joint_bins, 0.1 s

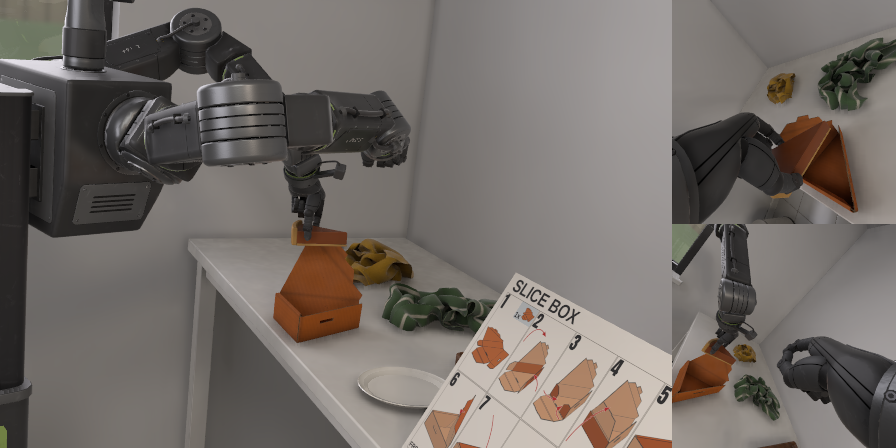R joints 57 115 -53 131 147 -26 -47, 400 -307 1216, 39 32 -87, 67 55 50, 0, tips 28 66 80, 24 92 102, 5 34 53, -8 32 49, -19 32 46. L joints 116 -6 -122 92 87 -77 132, 492 -61 1057, -1 -5 -100, -81 -59 4, 23, tips 12 -15 104, 12 -64 105, 5 -38 53, -9 -36 47, -18 -35 42. Torso joints 802. Base. Camera -607 -1319 1469, 66 72 -23, 75 -66 10

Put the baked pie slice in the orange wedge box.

128 128 128 128 128 128 128 0 128 128 128 128 128 128 128 128 128 128 128 128 128 128 128 118 124 125 118 128 126 138 27 128 128 128 128 128 128 128 128 128 128 128 128 128 128 128 128 128 128 128
